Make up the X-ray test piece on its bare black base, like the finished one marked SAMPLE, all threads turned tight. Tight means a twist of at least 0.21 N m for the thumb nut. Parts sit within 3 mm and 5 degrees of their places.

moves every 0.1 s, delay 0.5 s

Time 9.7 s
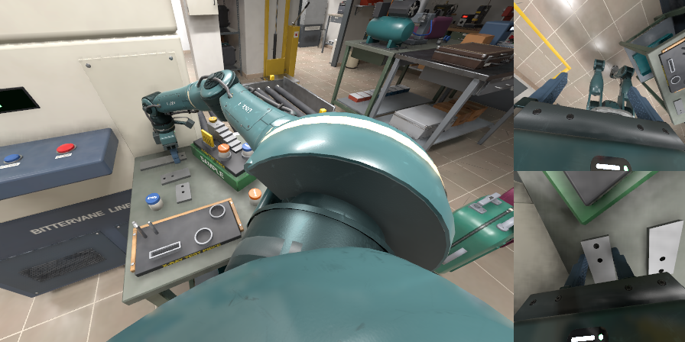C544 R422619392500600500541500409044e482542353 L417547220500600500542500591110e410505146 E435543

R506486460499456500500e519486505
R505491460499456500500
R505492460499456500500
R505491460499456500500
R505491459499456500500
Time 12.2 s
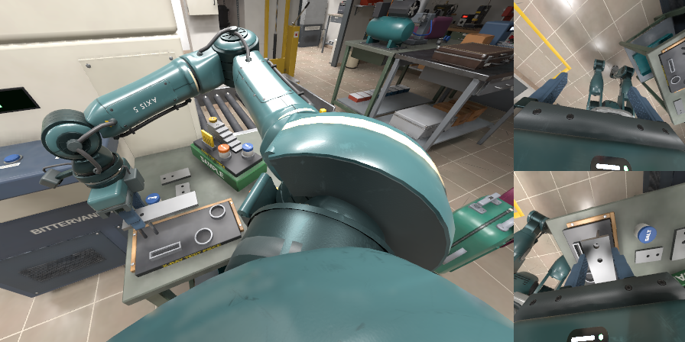C544 R434594310505600498462504592044e490524355 L417547220500600500542500591110e410505146 E435543

R500508501
hold
R500502500
hold
hold
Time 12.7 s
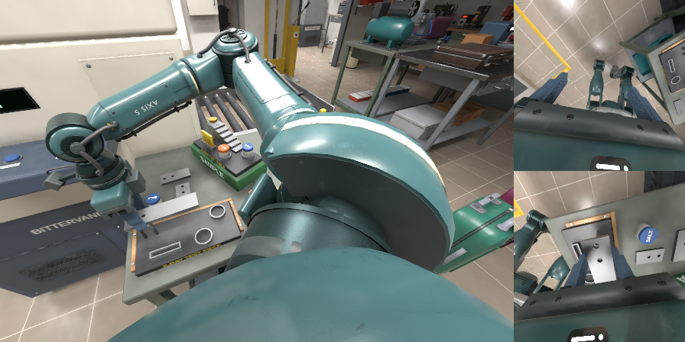C544 R434596310506600498461504592044e490525355 L417547220500600500542500591110e410505146 E435543

R499507500
R498515500
R498522500501500501500e495506499
R500525500501500502500e497507500
R501525500501500503500e499508501
R501522500501500503500
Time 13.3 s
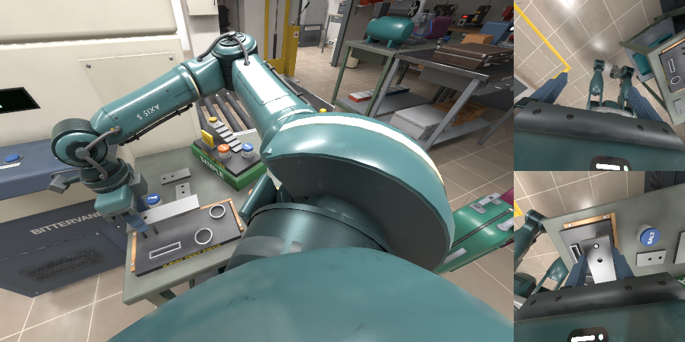C544 R434598311506600498461504592044e489526355 L417547220500600500542500591110e410505146 E435543

R501517500
R501511500501500501500
R501505500
R500502500
hold
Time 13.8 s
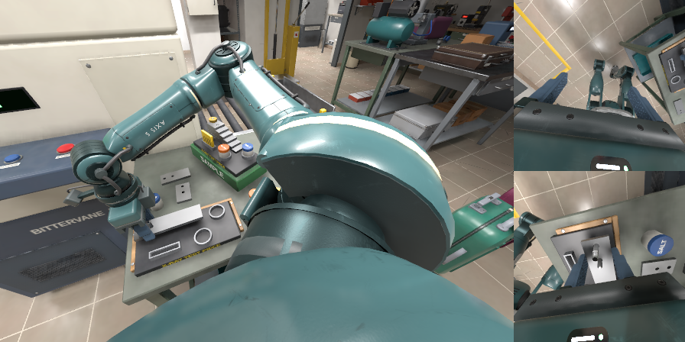C544 R434609311503600498461502592044e488530355 L417547220500600500542500591110e411505146 E435543

hold
R500502500500500500512
hold
R501502500
hold
hold
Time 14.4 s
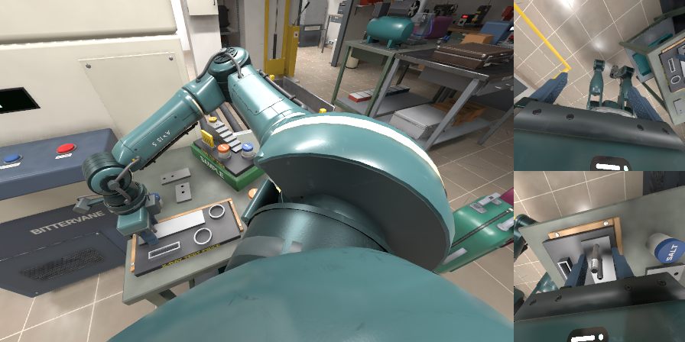C544 R434614311501600499461501592044e487532355 L417547220500600500542500591110e410505146 E435543

hold
R502483498
R506465497
R519457494
R533466490
R533490490
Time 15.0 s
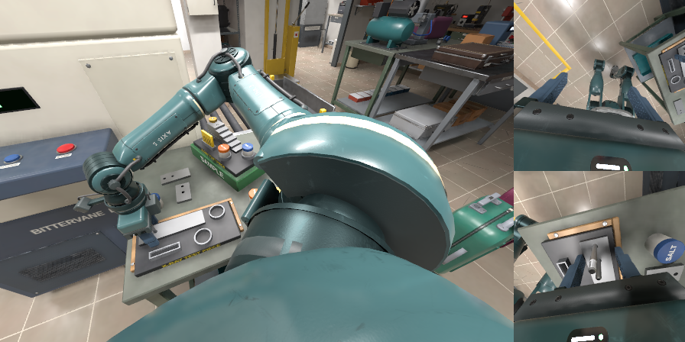C544 R434614311500600499461501592055e487532355 L417547220500600500542500591110e410505146 E435543

R526513492e509503503
R514517495
hold
hold
hold
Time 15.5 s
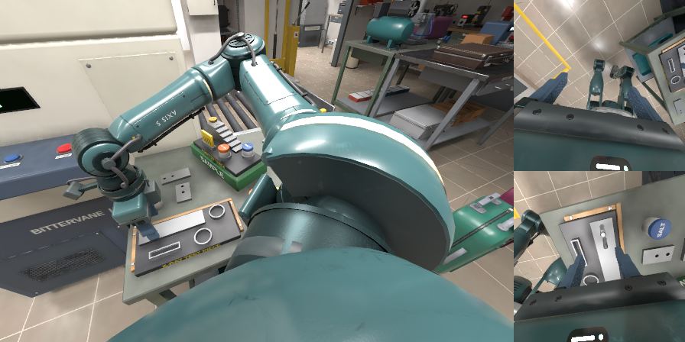C544 R442599308500600500461500592056e495526357 L417547220500600500542500591110e410505146 E435543

B501501495
B502503482
B504506465
B506508449
B508510438
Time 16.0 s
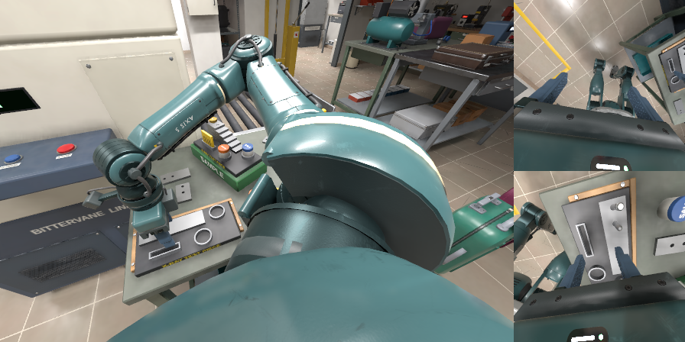C544 R449604306501600500461501592056e497527358 L417547220500600500542500591110e410505146 E435543

B508510435
B508510440
R501500500 B506508451
B504506467
B502502485
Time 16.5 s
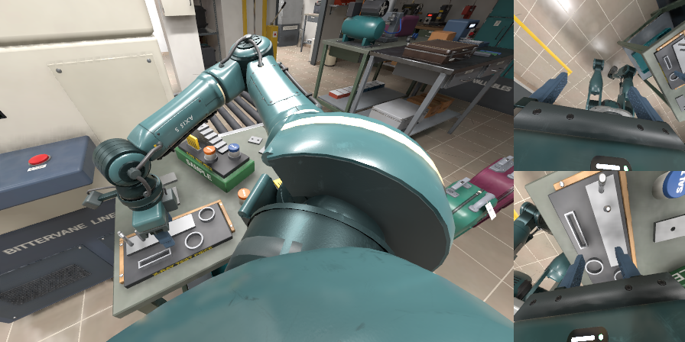C544 R448604306501600500461501592056e495527358 L417547220500600500542500591110e413505145 E435543

hold
hold
hold
hold
hold
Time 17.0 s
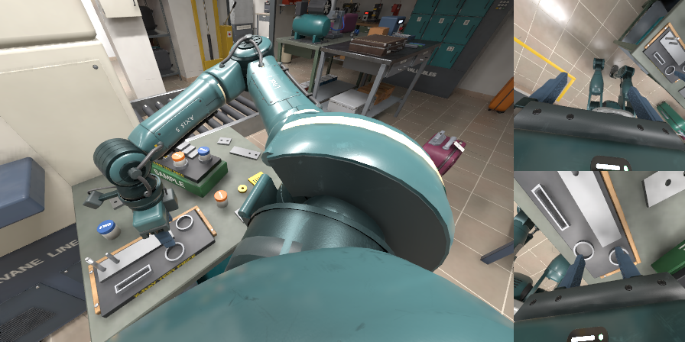C544 R449604306501600500461501592056e497527358 L417547220500600500542500591110e411505146 E435543

R504491508500508500500
R509483517500518500500
R515485527500530501500
R519494535500539500500
R521501539500543500500
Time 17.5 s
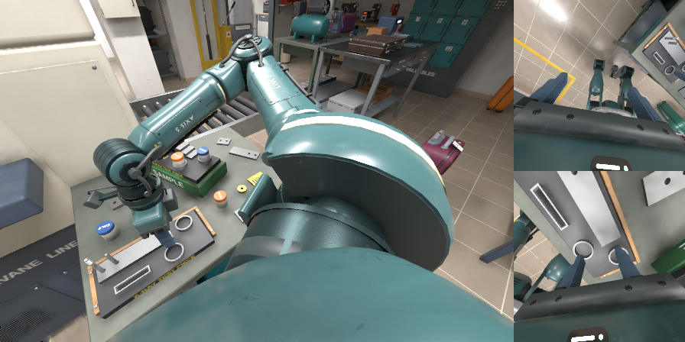C544 R449604306501600500461501592056e497527358 L417547220500600500542500591110e410505146 E435543

R521504539500543500496
R523504536500543500500
R524504534500543500500
R527504530500543500500
R529504526501543500500
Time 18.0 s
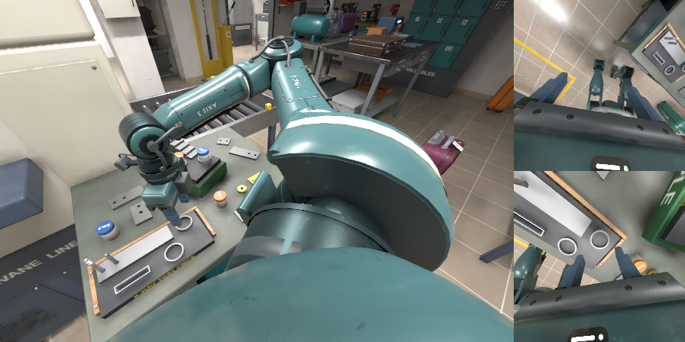C544 R455599319500600499508501600056e512528361 L417547220500600500542500591110e410505146 E435543

R532504520501544500500
R535505516500544499500
R538505512500543500500e543521478
R540504508500543500500e543523474
R541504503500543500500e543525469
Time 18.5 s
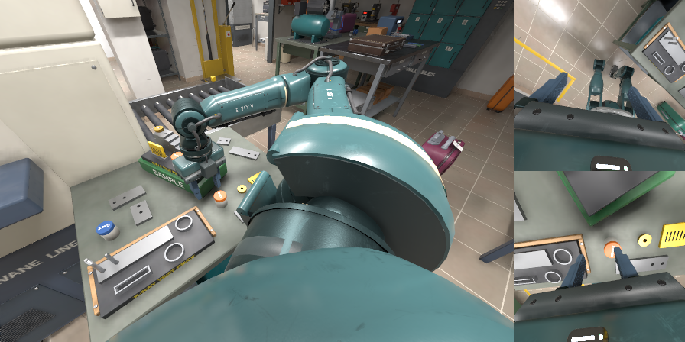C544 R468601336499600499577501564052e537537360 L417547220500600500542500591110e410505146 E435543

R543505501500543499500e543524464
R544506500500543500500
R543507500500541500500
R535511500500534499500e528512463
R524514500500524499500e518509473
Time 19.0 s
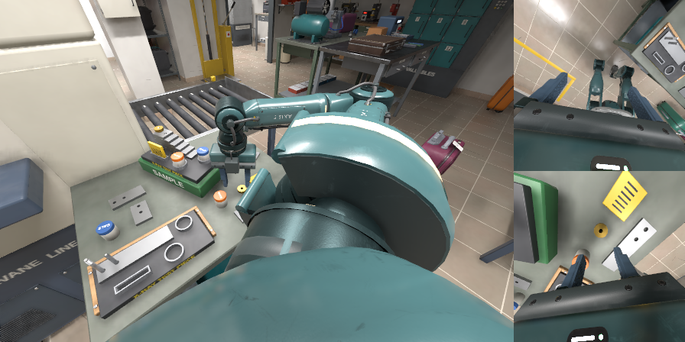C544 R487603343499600500599501490052e560547350 L417547220500600500542500591110e410505146 E435543

R513510500500512499500
R505503500500504500500
hold
R499500501
R499502501
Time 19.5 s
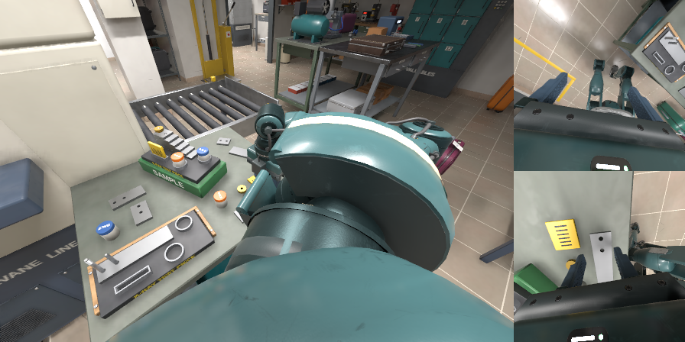C544 R508607343500600500569500428052e580557329 L417547220500600500542500591110e410505146 E435543

R498512501500500499500
R498522501
R499524501e498502502
R500520500
R500512500
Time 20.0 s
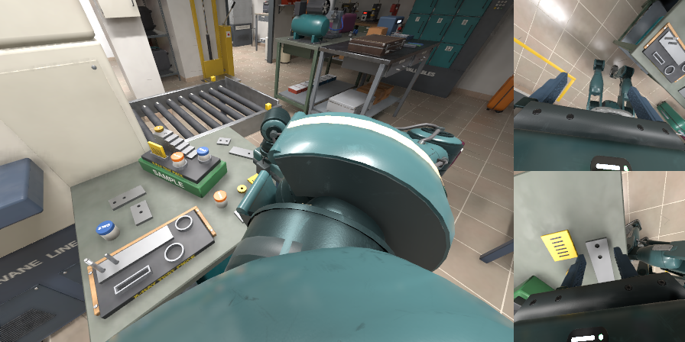C544 R510609343500600500564500423052e582558325 L417547220500600500542500591110e410505146 E435543

hold
R500503499499500500482
R500504499
hold
hold
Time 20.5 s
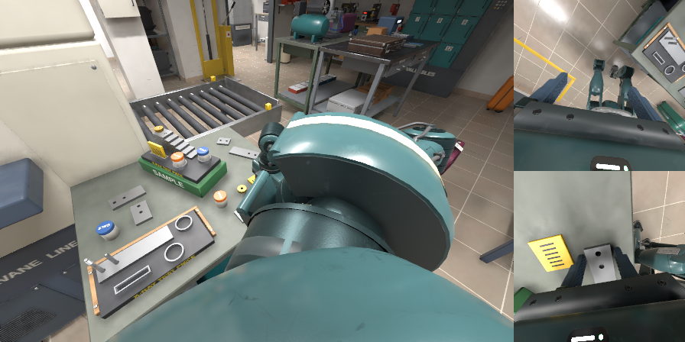C544 R509618344500600500564500423051e581558327 L417547220500600500542500591110e410505146 E435543

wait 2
R495488499500497500500
R488473498500491500500e493497512
R471465495500477500500e478493531
R455467492500465501500e461485547
R445476491500458501500e449475554
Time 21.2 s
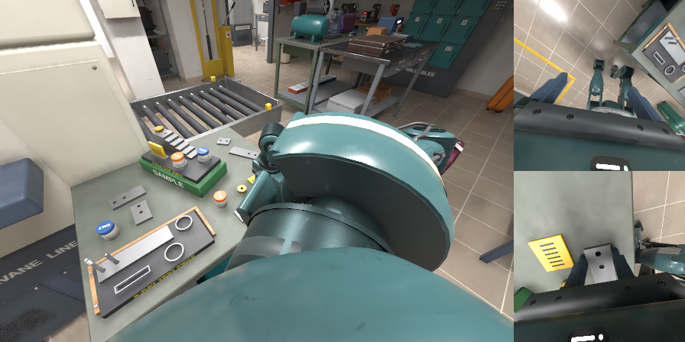C544 R509618344500600500564500423044e581558327 L417547220500600500542500591110e410505147 E435543

R444485491499456501500e442471549
R444490490499456501500
R444491490499456501500
R445491487499455501500
R447491483499455501500
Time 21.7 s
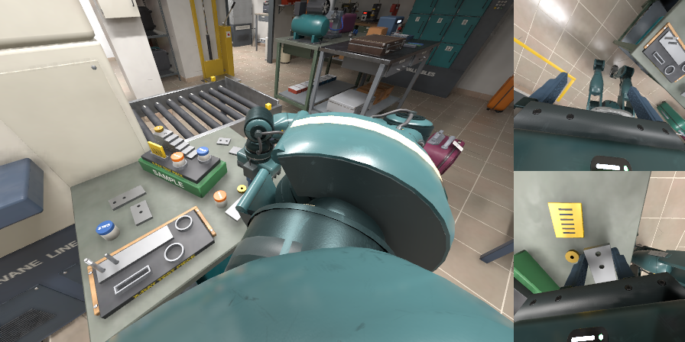C544 R498606342500600500584500446043e572554339 L417547220500600500542500591110e410505146 E435543

R450490479499456501500e439470509
R453491475499456500500
R455490471499456500500
R458491467499455500500
R460491463499455500500
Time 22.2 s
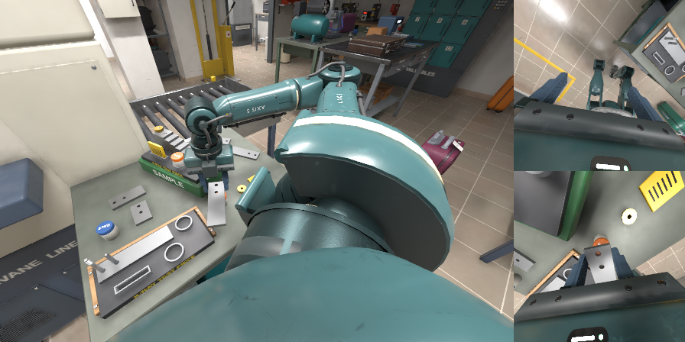C544 R469600336500600498597501524043e540538359 L417547220500600500542500591110e410505146 E435543

R462491460499455500500e445488484
R464491457499456500500e446489479
R465491456499456500500e448491475
R465493456499456499500
R466496458500457499500
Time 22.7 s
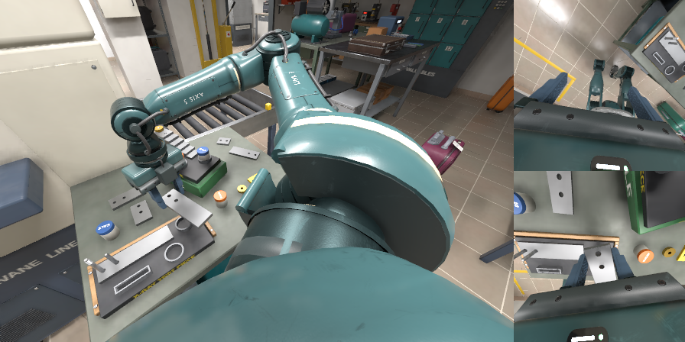C544 R445595322502600497549502587043e507525360 L417547220500600500542500591110e411505146 E435543

R473504466500465499500
R482510477500476499500e474514483
R491508489500488500500e487515493
R497503497e497507499
hold
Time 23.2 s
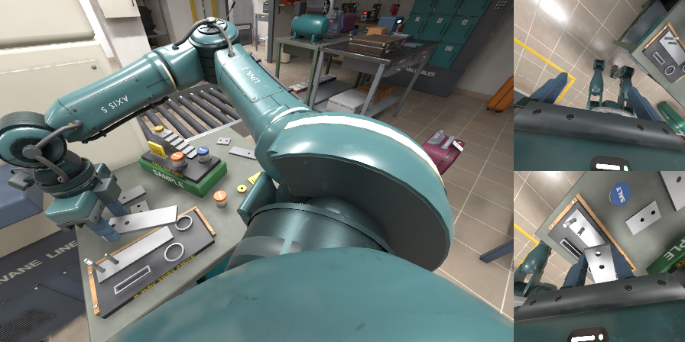C544 R425591300504600498470503595043e479521348 L417547220500600500542500591110e410505146 E435543

R500500501500500500500
hold
hold
R501504499
R502508498501500499500
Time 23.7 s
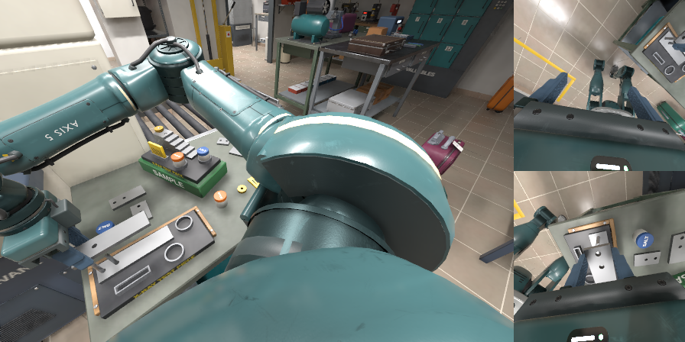C544 R417594290506600500437504577043e466526340 L417547220500600500542500591110e410505146 E435543

R501510498
R500508499
R500505500
hold
hold
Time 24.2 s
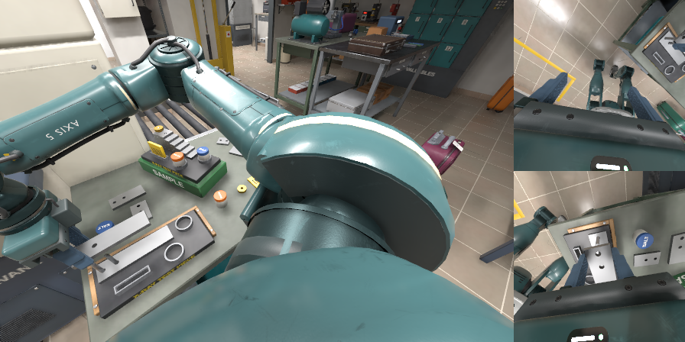C544 R417594290505600499437504577043e467526341 L417547220500600500542500591110e410505146 E435543

hold
R499507500
R498516500
R499524500500500502500
R499526500501500504500
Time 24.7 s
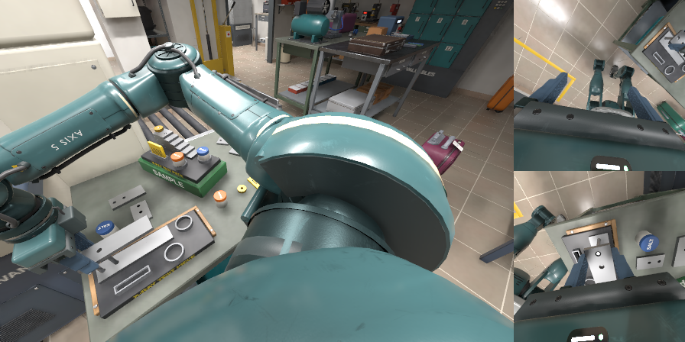C544 R417598289506600500436504577043e466528340 L417547220500600500542500591110e411505146 E435543

R500525500501500504500
R500520500500500503500
R500511500
R500503500
hold
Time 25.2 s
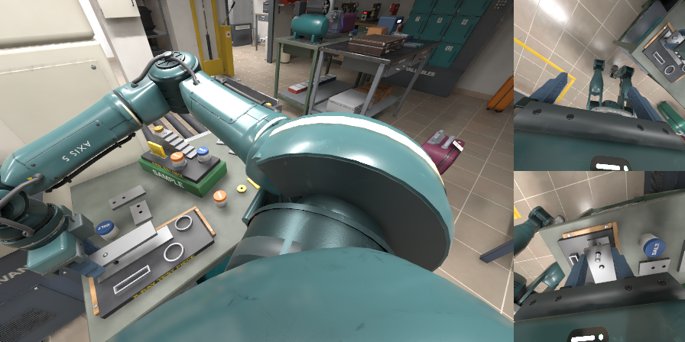C544 R417605289504600500436503577044e465531340 L417547220500600500542500591110e410505146 E435543

hold
R500501500501500500512
hold
hold
hold
hold
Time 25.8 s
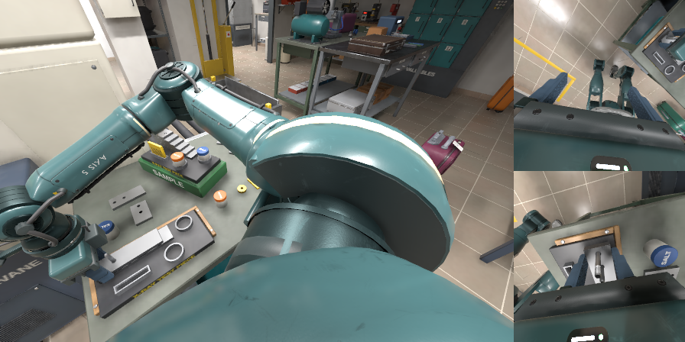C544 R417612289501600500436500577043e465535341 L417547220500600500542500591110e410505146 E435543

hold
R504485503500504500500e506487504
R510470508499511500504
R521468518500525501500
R532478528500537500500
R537490533500543500500
R538498534499545500500
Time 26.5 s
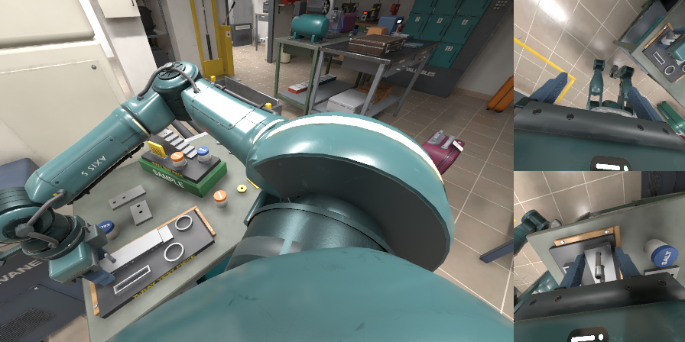C544 R417612289501600501436500577055e465535341 L417547220500600500542500591110e410505146 E435543

R539501533499545500500
R539502533500545500500e551501520
R538502533500545500500e552503516
R538502534500545500500e556508513
R538502534500545499500e557510509
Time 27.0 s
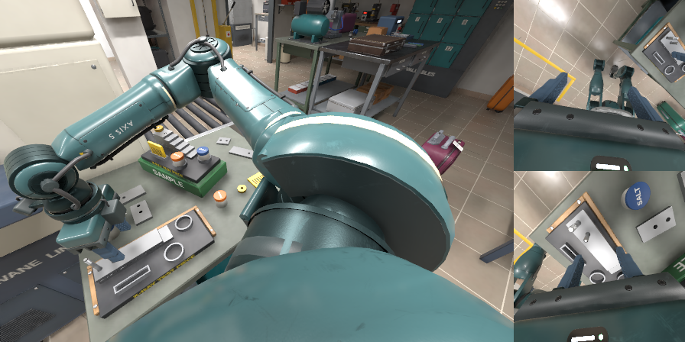C544 R429600300500600501480499598059e480527351 L417547220500600500542500591110e410505146 E435543

R537502535500545499500e557513504
R534501536500545500500e556513499
R533502538501545500500
R531502539501545500500
R529502540500545500500
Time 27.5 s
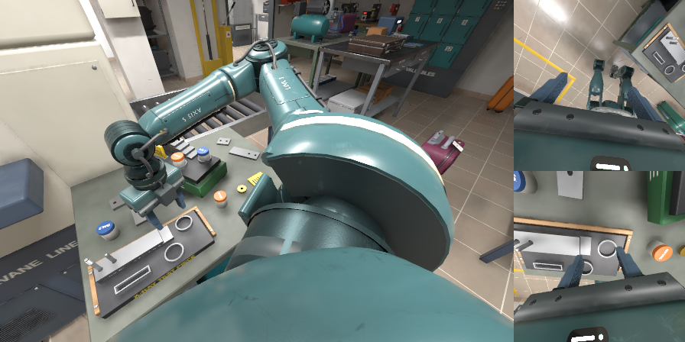C544 R449601317500600499559501581059e508530361 L417547220500600500542500591110e410505146 E435543

R526501542500545500500
R525501544500545499500
R523502545500544499500
R521502546500544500500
R520501546501545500500
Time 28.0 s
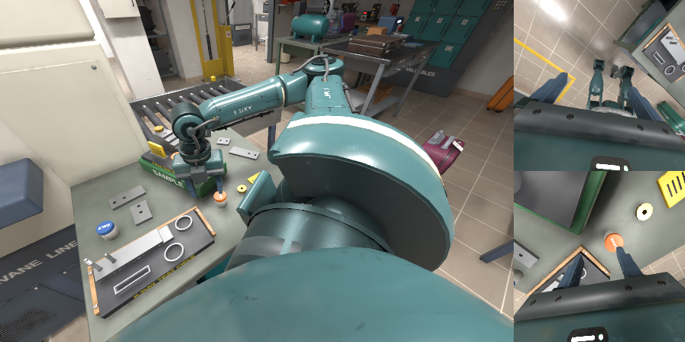C544 R467602336500600500599500511059e538537360 L417547220500600500542500591110e410505146 E435543

R521501546501545500500e511506493
R521502546501544500500e508506495
R520502546501544500500e503504498
R520503546500545499500e500501500
R519504544500543500500
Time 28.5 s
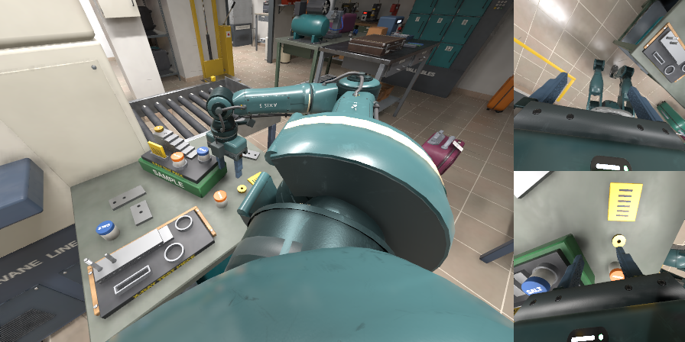C544 R480603360500600499576500435059e554543354 L417547220500600500542500591110e410505146 E435543

R516508536501535500500
R512512526501525500500
R506509514501513499500
hold
hold
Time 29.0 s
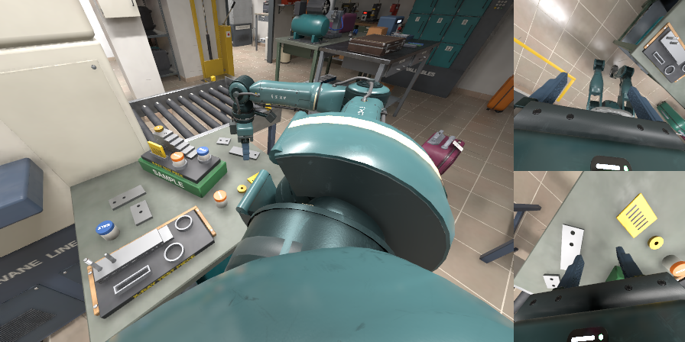C544 R491604384500600499503499400059e557545352 L417547220500600500542500591110e410505146 E435543

hold
R500512500500500500500
R500524499500501500500
R499526500
R499521500
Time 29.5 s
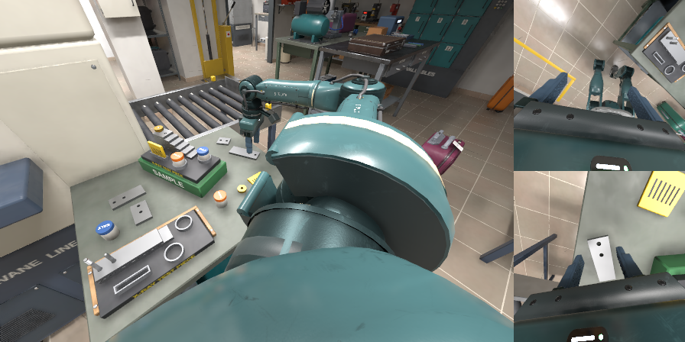C544 R496608396500600500464500407059e556544353 L417547220500600500542500591110e411505146 E435543

R500512500
hold
R500501500
R500501500500500500474
hold
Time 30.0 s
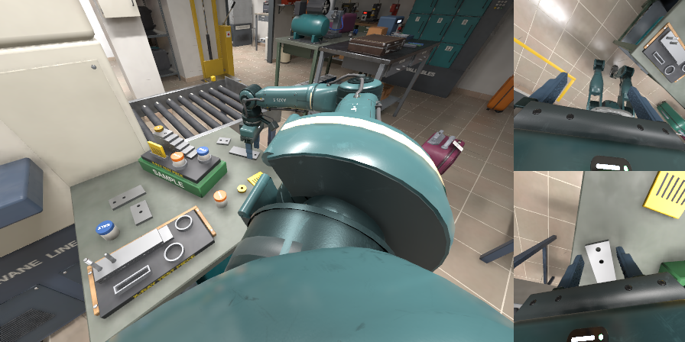C544 R496615396501600500463500407059e554544353 L417547220500600500542500591110e410505146 E435543

hold
R500501501501500500500
hold
hold
hold
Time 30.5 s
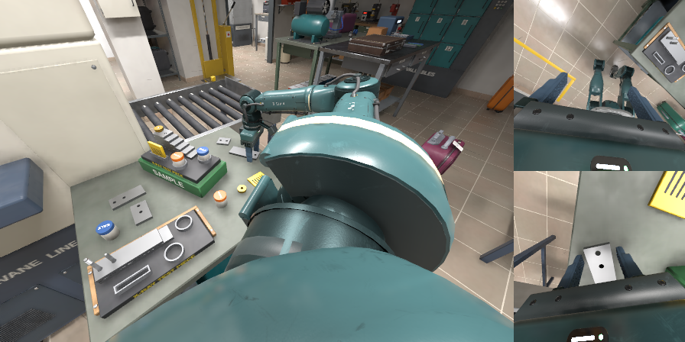C544 R496618396500600499464499407055e554544354 L417547220500600500542500591110e410505146 E435543

hold
R500485501
R500467500
R499449499500500501500
R498439498499498500500e503503497
R493437492499491500500e498502501
R487441484500482500500
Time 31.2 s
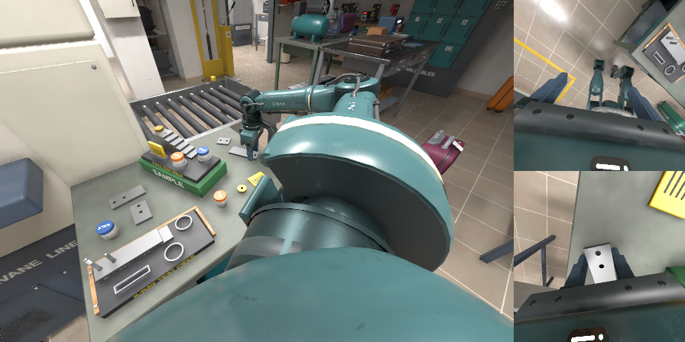C544 R496618396500600500464500407043e554544354 L417547220500600500542500591110e410505147 E435543

R480458473500470500500
R473477465500461500500
R470493462500457500500
R470501461500456501500
R471503461500455501500
